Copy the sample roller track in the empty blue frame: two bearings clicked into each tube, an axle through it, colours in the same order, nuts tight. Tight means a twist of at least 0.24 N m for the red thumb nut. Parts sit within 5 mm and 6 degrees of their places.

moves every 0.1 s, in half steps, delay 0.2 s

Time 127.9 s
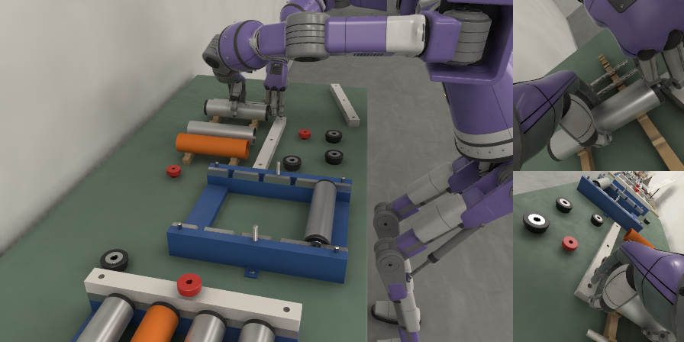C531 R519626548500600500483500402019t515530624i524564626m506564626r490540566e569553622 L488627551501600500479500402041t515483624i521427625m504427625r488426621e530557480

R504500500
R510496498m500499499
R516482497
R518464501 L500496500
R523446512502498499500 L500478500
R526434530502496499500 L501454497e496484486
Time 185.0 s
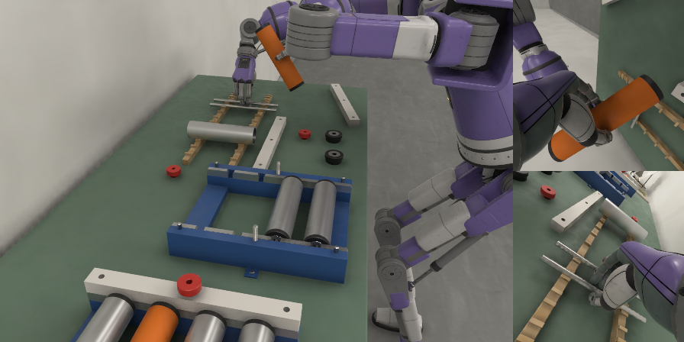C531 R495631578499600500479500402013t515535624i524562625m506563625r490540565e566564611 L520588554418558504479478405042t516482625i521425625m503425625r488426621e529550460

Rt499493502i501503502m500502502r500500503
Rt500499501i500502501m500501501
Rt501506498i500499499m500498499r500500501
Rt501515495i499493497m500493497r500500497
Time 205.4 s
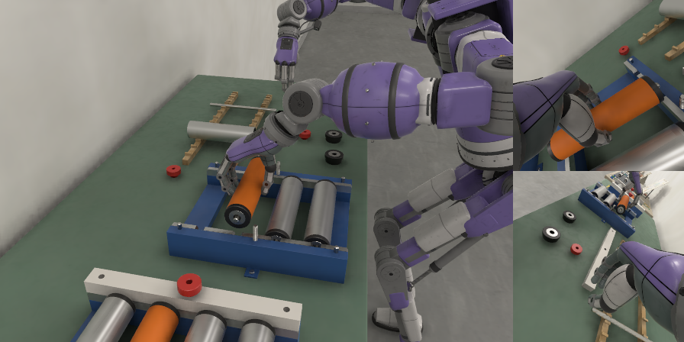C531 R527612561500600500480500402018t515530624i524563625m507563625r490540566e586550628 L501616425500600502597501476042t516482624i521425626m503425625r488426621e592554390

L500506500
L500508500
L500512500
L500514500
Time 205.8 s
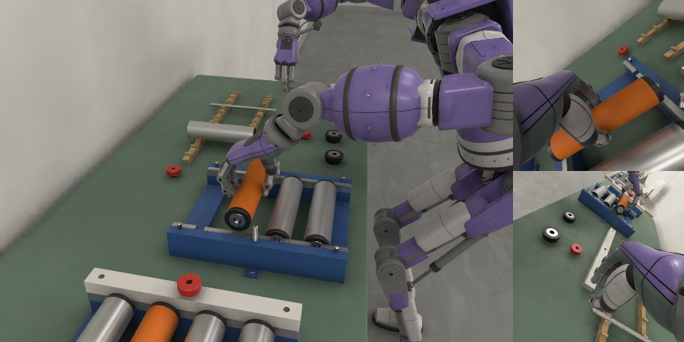C531 R527612561500600500480500402018t515530624i524563625m507563625r490540566e586550628 L501617425500600503597500476042t516482624i521425626m503425625r488426621e592554390

L500516500t499477495i500513497m501507499r500502500
L500514500
L500512500
L501508502
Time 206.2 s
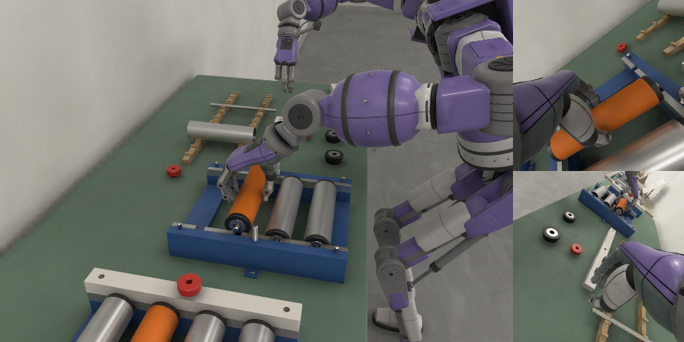C531 R527612561500600500480500402018t515530624i524563625m507563625r490540566e586550628 L501620425500600503597500476042t515482624i521425626m503425625r488425621e591555390

L501504502
hold
hold
L500504500502498499500
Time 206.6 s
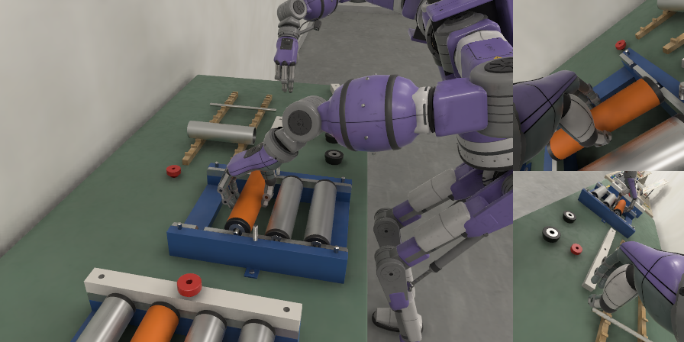C531 R527612561500600500480500402018t515530624i524563625m507563625r490540566e586550628 L501623425500600503597500476042t515482625i521426625m503425626r488425621e591555390

L500510500
L500510500
L500510500t500482496i500510498m500505498
Lt500494499i500503499m500502499r500501500
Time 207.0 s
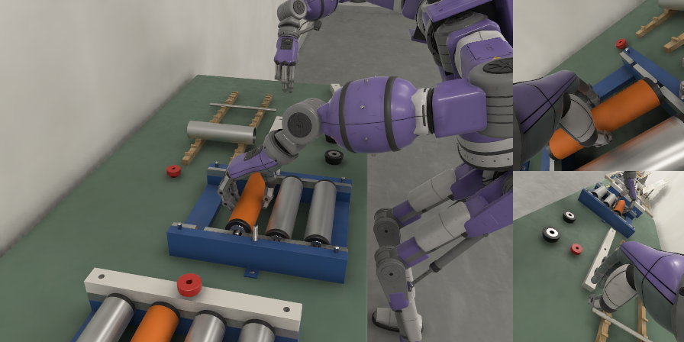C531 R527612561500600500480500402018t515530624i524563625m507563625r490540566e586550628 L501625425501600504597500477042t515482625i521426625m503425626r488425621e590555390

Lt500501500i500499500m500499500r500499500
Lt500501500i500498500m500498500r500498500
Lt500501500i500498500m500498500r500497500
Lt500501500i500498500m500497500r500497500
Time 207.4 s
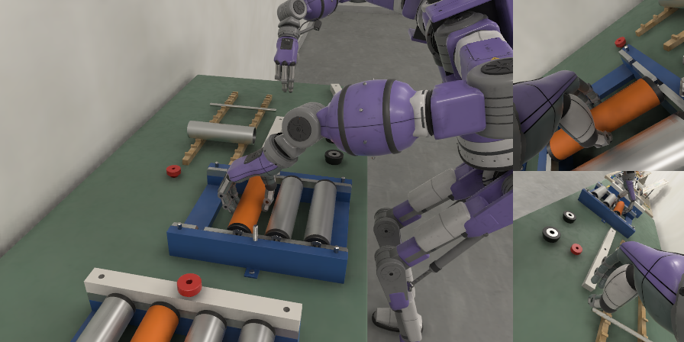C531 R527612561500600500480500402018t515530624i524563625m507563625r490540566e586550628 L501625425501600504597500477046t515485625i521424625m503424625r488424621e590555390

Lt500505500i500495500m500495500r500494500
Lt500504500r500496500
Lt500502500
Lm501499500
L500496500r500499500
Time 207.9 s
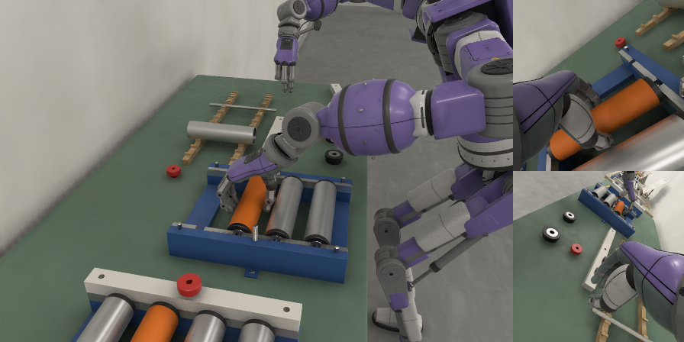C531 R527612561500600500480500402018t515530624i524563625m507563625r490540566e586550628 L501625425501600504597500477054t515488625i521420625m503419625r488419621e590555390

L500480500
L501458502500498500500
L502436514496490495500
L504424529493480490500
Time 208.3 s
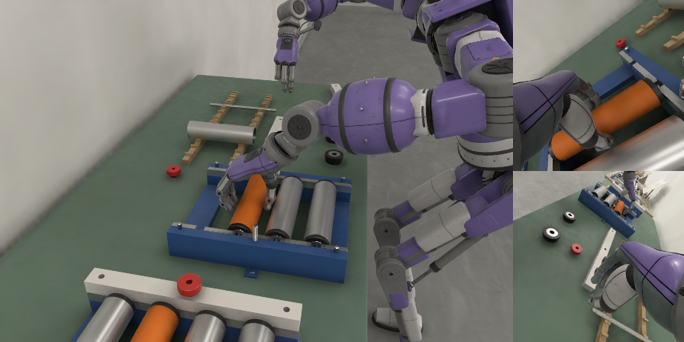C531 R527612561500600500480500402018t515530624i524563625m507563625r490540566e586550628 L501622425501600504597500477055t515488625i521419625m504419625r488418621e591555390

L502430551490466487500
L502446566485456485500
L497458575483450485500e401518533
R500500500 L494462583483446490500e382512550
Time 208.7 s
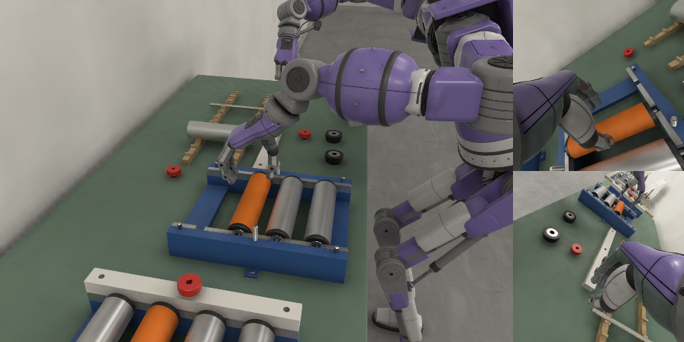C531 R527612561500600500480500402018t515530624i524563625m507563625r490540566e586550628 L502608433508600499600492497055t515488625i521419625m504419625r488418621e583556392

L490472589482446494500
L486480595483448496500
L482488601486448497500e378502601
L476498603487448501500e389482616
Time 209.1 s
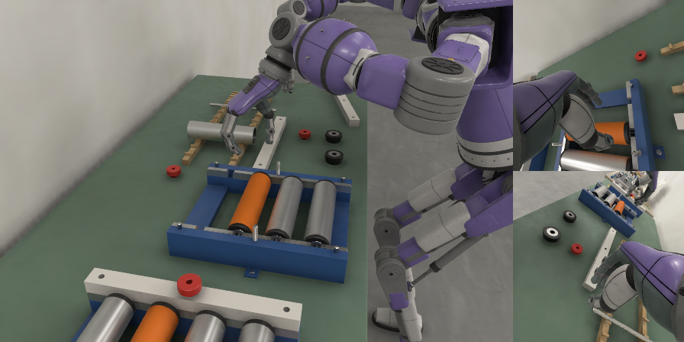C531 R527612561500600500480500402018t515530624i524563625m507563625r490540566e586550628 L501601448515599493594488532055t515488625i521419625m504419625r488418621e565558401

L472506608488448507500e405468620
L468514609491448510500e421460627
L467520603495452513500e441470623
L464526600497454514500e453486626
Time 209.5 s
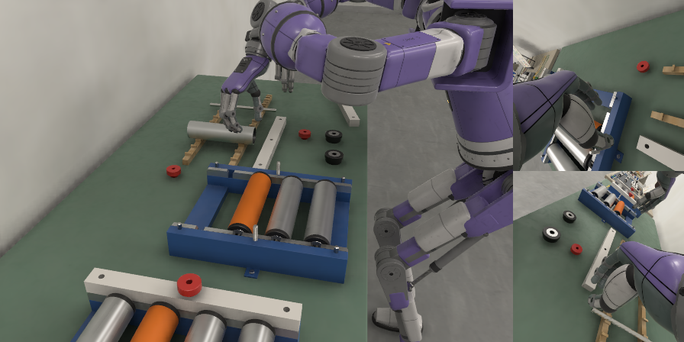C531 R527612561500600500480500402018t515530624i524563625m507563625r490540566e586550628 L495600474517598490570495571055t515488625i521419625m504419625r488418621e537553432

L463534598502458514500e467490622
L463536594504462516500e479488620
L466532584504466516500e492486610
L470530569506472515500e498502592
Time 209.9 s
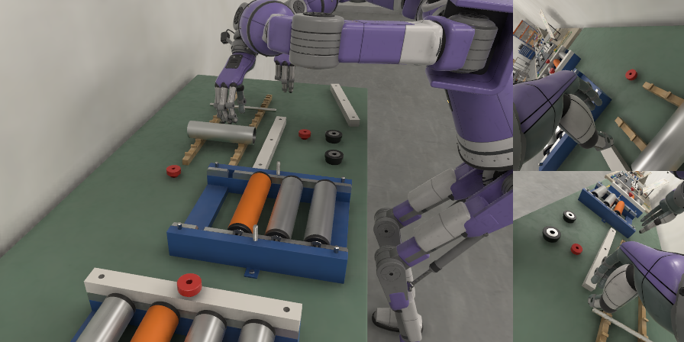C531 R527612561500600500480500402018t515530624i524563625m507563625r490540566e586550628 L488606493511599493546501589055t515488625i521419625m504419625r488418621e530551453

L476526556505478513500e502518571
L482522540504484509500e503520553
L490510522502492506500
L496502506
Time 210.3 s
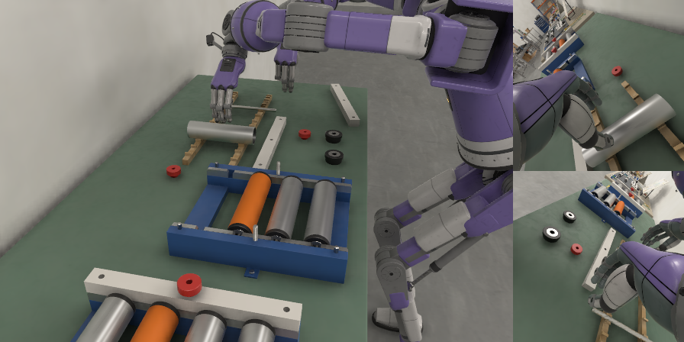C531 R527612561500600500480500402018t515530624i524563625m507563625r490540566e586550628 L482613509502600498525501597055t515488625i521419625m504419625r488418621e529551474

hold
hold
L499510498
L499522498503500501500
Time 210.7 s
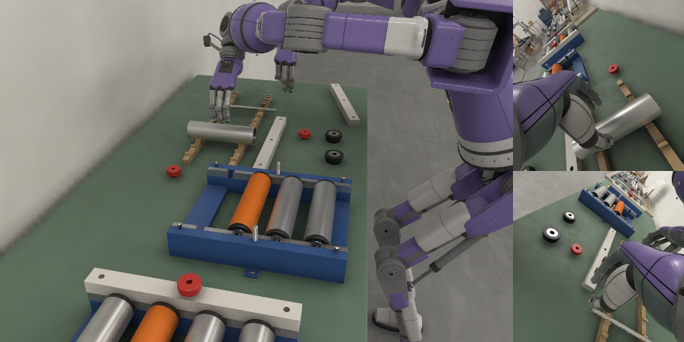C531 R527612561500600500480500402018t515530624i524563625m507563625r490540566e586550628 L480614512500600499521501598055t515488625i521419625m504419625r488418621e529553478

L499534498
L499538498
L500536500
L500534500
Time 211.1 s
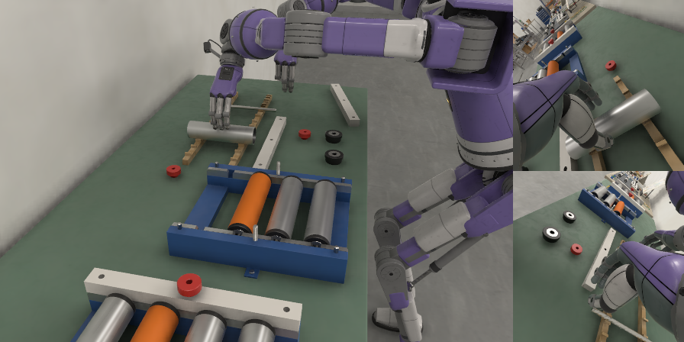C531 R527612561500600500480500402018t515530624i524563625m507563625r490540566e586550628 L480619511500600500521500598055t515488625i521419625m504419625r488418621e529555478

L498526501
L500520500
hold
hold
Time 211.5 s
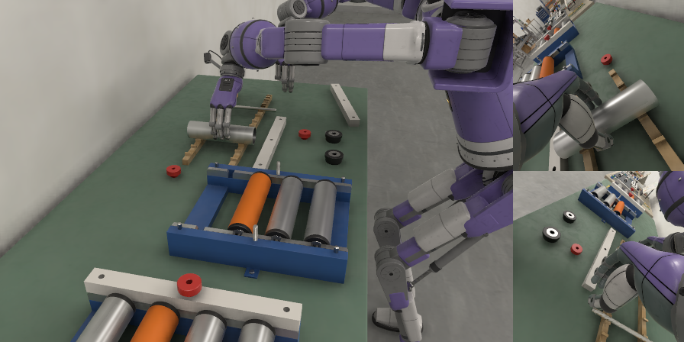C531 R527612561500600500480500402018t515530624i524563625m507563625r490540566e586550628 L480626512500600500521500598055t515488625i521419625m504419625r488418621e529559479

L500500500
hold
Lt500497500i500503500m500503500r500503500
Lt500495500i500505500m500505500r500505500
Lt500495500i500505500m500505500
Lt500495500i500505500m500505500r500505500
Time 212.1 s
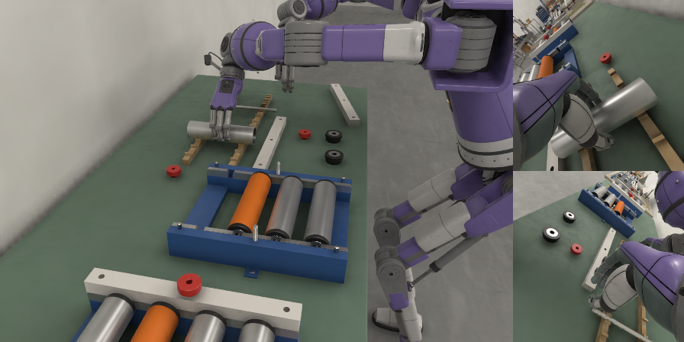C531 R527612561500600500480500402018t515530624i524563625m507563625r490540566e586550628 L480627511500600500521500598050t515486625i521421625m504421625r488420621e529560479

Lt500496500i500505500m500505500r500504500
Li500502500m500501500r500506500
Lt500488498i499505499m500502499
Lt501478495i499510498m500504498r500502500
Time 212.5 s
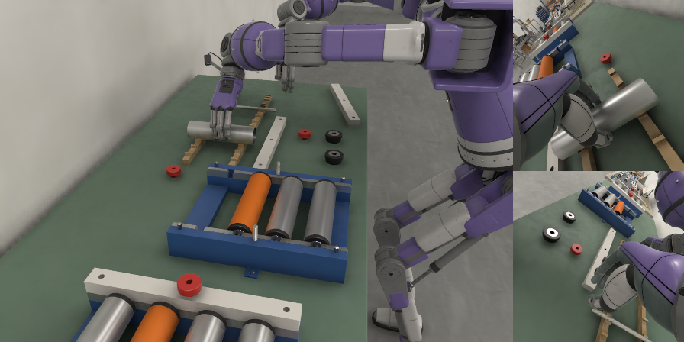C531 R527612561500600500480500402018t515530624i524563625m507563625r490540566e586550628 L480627511500600500521500598044t515484625i521425626m504425626r488425621e529560479

Lt502476494i499511497m500506498r500503500
Lt501476494i500514497m500508498
Lr500504499
Lt501477495
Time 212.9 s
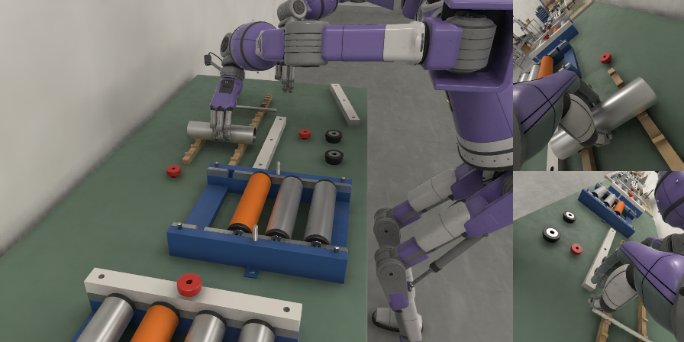C531 R527612561500600500480500402018t515530624i524563625m507563625r490540566e586550628 L480627511500600500521500598042t516482624i521425625m504425625r488425622e529560479

hold
R503500497500498500500t500497500i500503500m499504500 L500496500
R520500476500488500500t500491500i500509500m499509500 L500478500
R540502451498478501500t500486500i500514500m500514500 L501452502
R557504428498468501500t500483500i500516500m500516500 L508426510507504501500e499450477
R568508415499460498500 L519414520517514504500
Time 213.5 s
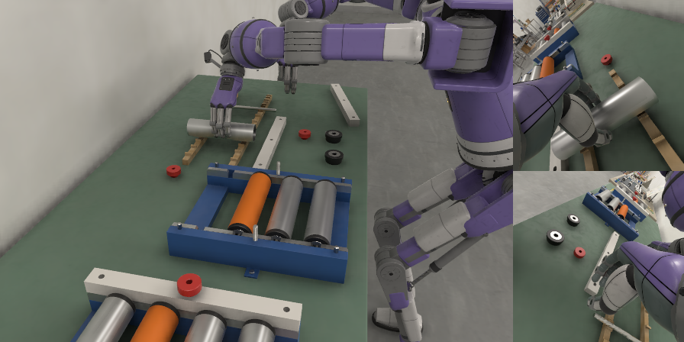C531 R530612557500600500486500401030t515525624i524569625m506569625r490540566e585550628 L480624512500600500521500598042t516482624i521425625m504425625r487425621e529559478

R575516405499456498500 L534424535529524507500
R572522409498458501500t500498500 L545448546539532510500
R565526418498462501500 L550460551541536511500
R558528428497466499500 L548464551544538512500
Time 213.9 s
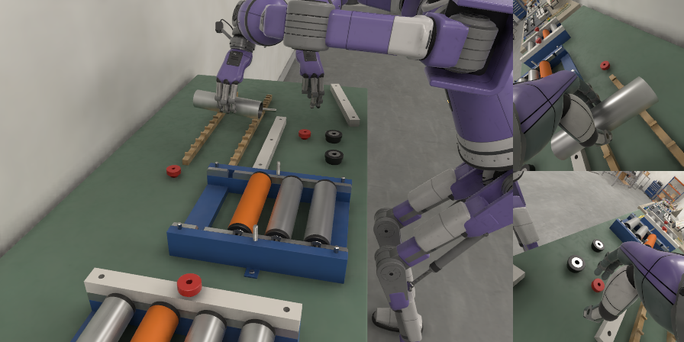C531 R544615538500600500515500401058t515510624i524583625m506583625r490540566e578551623 L485608518497599517534485593042t516482624i521425625m504425625r487426621e529549469

R548524443497472499500 L544472549540534512500e507500440
R533518460497480499500e471506467 L537480541534530509500e507500456
R517510480e486500482 L527486534527524508500t499477495
R504504494500498500500 L519490525520518507500
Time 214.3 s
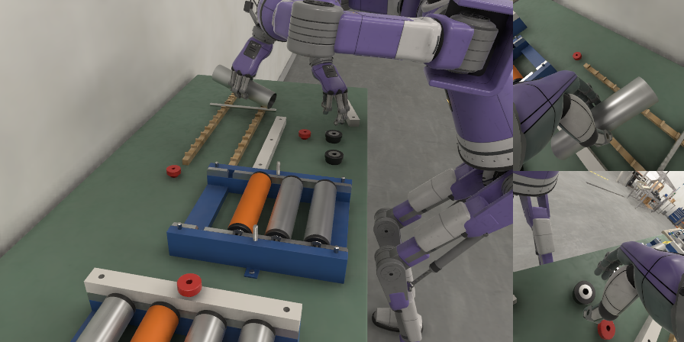C531 R556620523500600498539498408058t515510624i524583625m506583625r490540566e567554613 L495600530496589546559465573042t516482624i521425625m504425625r487426621e530547455

R500500500 L510496513510510502500
hold
L500500500502500499500
hold
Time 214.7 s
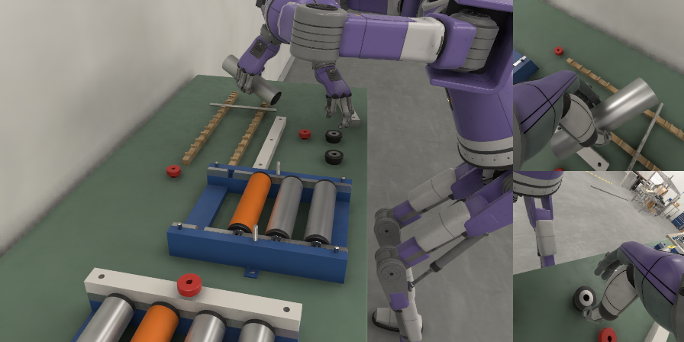C531 R557621522501600498541498409058t515510624i524583625m506583625r490540566e565554611 L499598535499582557568459561042t515482624i521425625m504425625r487425621e531548449

R500502500
R500510500
R497518499
R497524499
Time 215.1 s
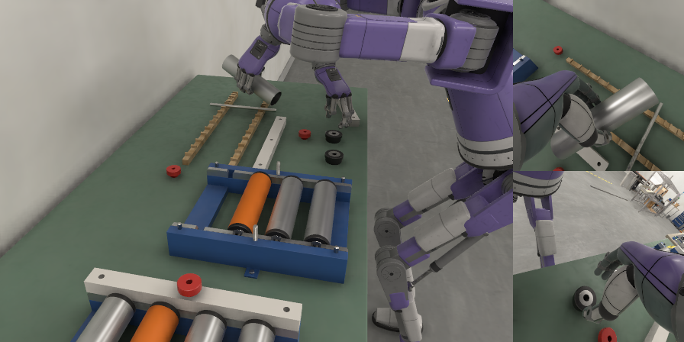C531 R557622522501600498541498409058t515510624i524583625m506583625r490540566e565554611 L499598535499582557568459561042t515482624i521425625m504425625r487425621e531548449

R500530500
R502530499
R500526500t500503500i500497500m500497500
R500522500t500506500
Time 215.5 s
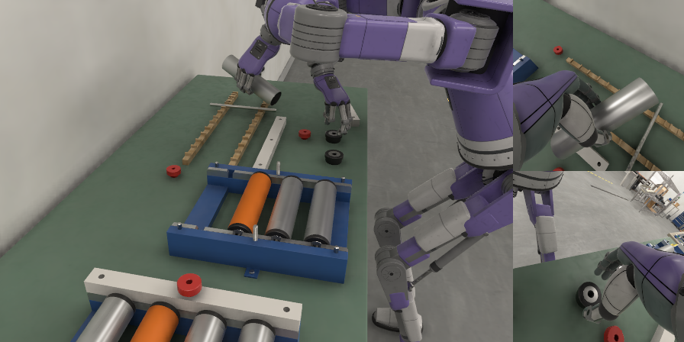C531 R557627522501600498541498409058t515510624i524583625m506583625r490540566e565557610 L499599535499582557568459561042t515482624i521425625m504425625r487425621e531548449

R500516500t500503500i500498500m500498500
R500508500t500506500i500497500m500497499
Rt500499500i500500501m500499500
Ri500501500
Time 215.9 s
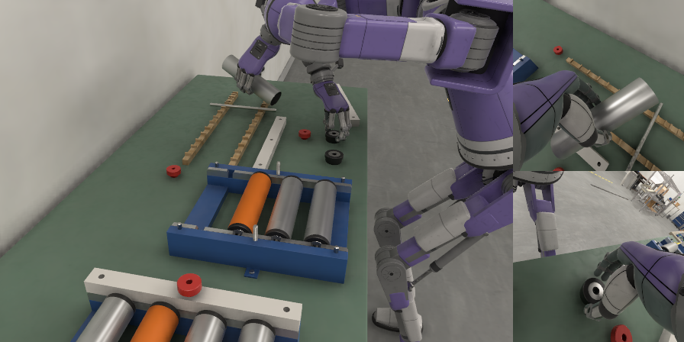C531 R557631522501600498541498409051t515514624i524580625m506581625r490540566e564560610 L499599535499582557568459561042t515482624i521425625m504425625r487425621e531548449

Ri500501500m500501500
Rt500503500i500497500m500497500
Rt500505500i500495500m500495500
Ri500495500
Rt500504500i500495500m500495500
Rt500499500i500499500m501500500
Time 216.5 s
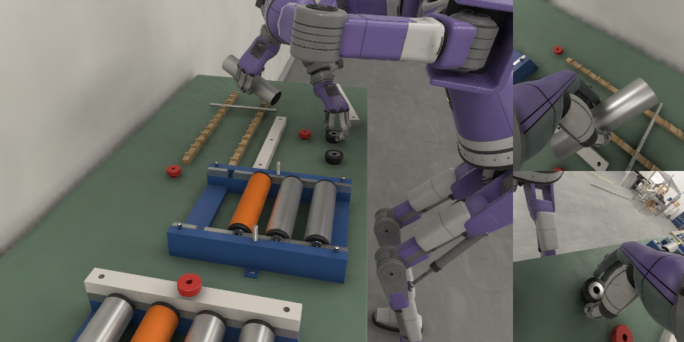C531 R557631522501600498541498409046t515516624i524577626m506577625r490540566e564560610 L499598535499582557568459561042t515482624i521425625m504425625r487425621e531548449

Rt500507499i500497499m500497499
Rt501516497i499494499m500494498r500500497
Rt501521496i499491499m499491498
Ri499491498r500500497
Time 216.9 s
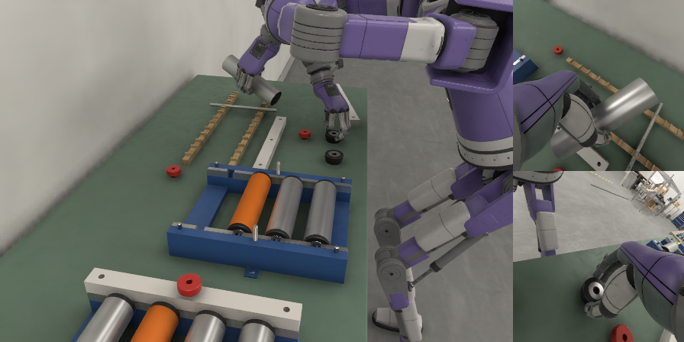C531 R557631522501600498541498409043t515517624i524575625m506575625r490540565e564560610 L499599535499582557568459561042t515482624i521425625m504425625r487425621e531548449

Rt501520496i499489498m500489497r500500497 Lt501476495m500507499
hold
Rr500500497
hold
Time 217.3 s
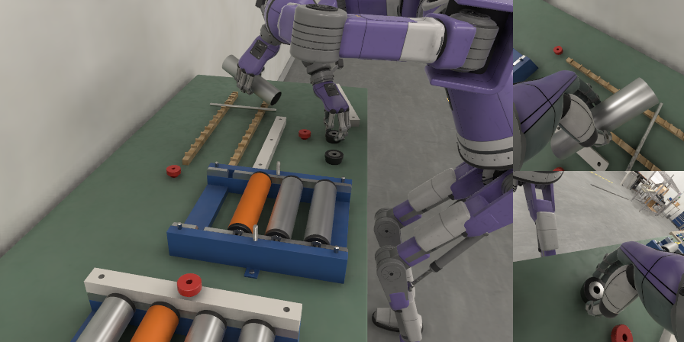C531 R557631522501600498541498409040t515519624i524574625m506574625r490541561e564560610 L499599535499582557568459561042t515482624i521425625m504425625r487425621e531548449

Rt502520496r500501497 L501498502500502500500
L506496508505506502500
L513496514512512503500
Rr500501499 L518496523519518505500
L522494527523522508500
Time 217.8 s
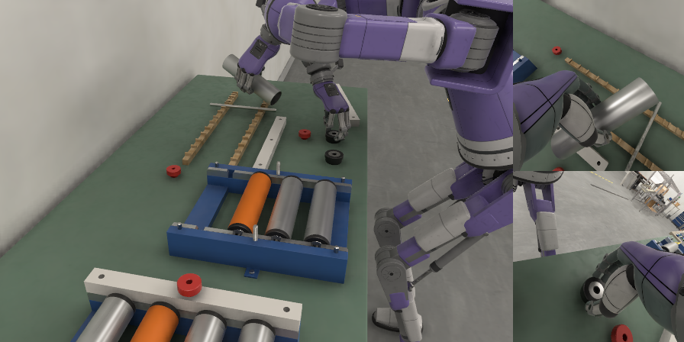C531 R557631522501600498541498409040t515519624i524574625m506574625r490541557e564560610 L500598536500580560570458557042t515482625i521425625m504425625r487425621e531549448

L523494529525522509500
R500498500 L524496531525522507500
R499484503500498500500 L522498532525524507500
R498470505 L521500530524526510500
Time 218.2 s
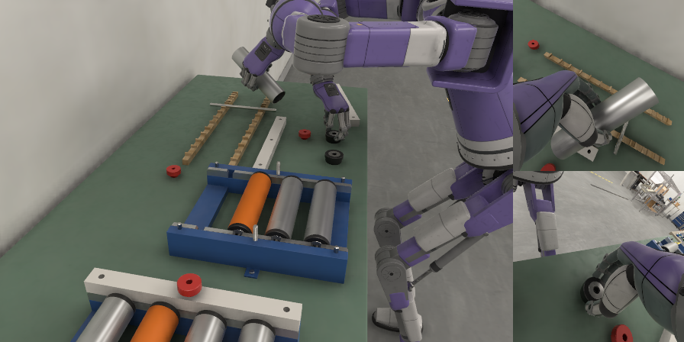C531 R557631522501600498541498409040t515519624i524574625m506574625r490542557e564560610 L505597543506569572580454537042t515482625i521425625m504425625r487425621e532554443

R495458513498494501500 L521502530524526510500
R490450522498490501500 L522502532525524509500
R483444531499486503500 L520504533525524507500
R480442539499482503500 L520506531523524508500e504526490
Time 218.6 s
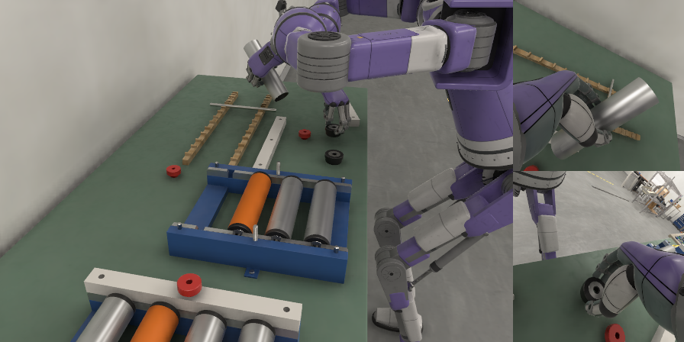C531 R556624524500600497544498410040t515519624i524574625m506574625r490542557e567556612 L510596550517556581588455513042t515482625i521425625m504425625r487425621e534561440

R476442545496478502500 L519506529524524510500e504526494
R473442550496476502500 L520510531524526510500e504530498
R472444553499474503500 L518510532523526508500e502528506
R471446556499474503500 L518512532523524508500e500524511
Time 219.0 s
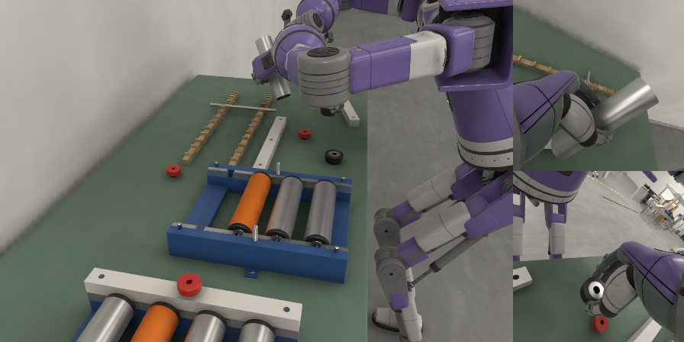C531 R552613532499600495555497416040t515519624i524574625m506574625r490542557e570553616 L515597556528544585591459491042t515482625i521425625m504425625r487425621e534566439

R469446556497474503500 L518514532523524508500
R468446559497474503500 L518514533523526508500
R469448561497472503500 L518516533523526508500
R469450561497472503500 L517516534523526508500
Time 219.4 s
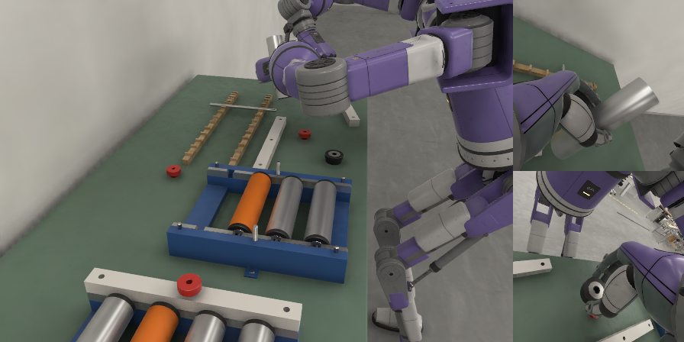C531 R545599545497600492572497430040t515519624i524574625m506574625r490542557e573549619 L520600564544530584588470464042t515482625i521425625m504425625r487425621e534570443

R467452562499472503500 L511516532523524508500
R467452562499472503500 L508518529521522509500
R467454562498470505500 L511532526518522507500
R467458562498470505500e493480490 L510542519513518505500
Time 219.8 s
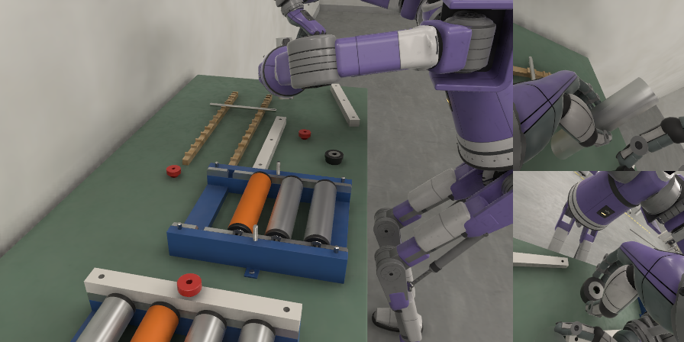C531 R539588559496599488585497447040t516519624i524574625m506574625r490542557e573546618 L524603572559520579581484444042t515482625i521425625m504425625r487425621e529559457

R468466557499474503500e492476486 L507542512507510501500
R469472554499474503500e493468483 L504538505
R472484547499476503500e492466482 L502528499
R478496535501482502500e497460482 L500514500501500502500
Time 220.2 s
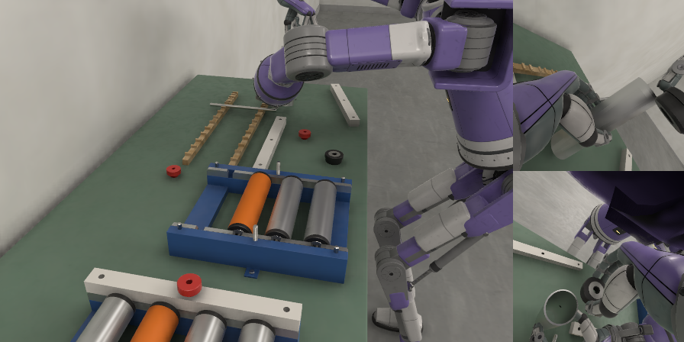C531 R533580570496599485593498464040t516519624i524574625m506574625r490542557e572542617 L526610575567515573575491434042t515482625i521425625m504425625r487425621e529562465

R483512522502488504500e496470486 L500506500
R490522513502492504500e500486494 L500502500
R496518506e498494496
R498506501 L500500500
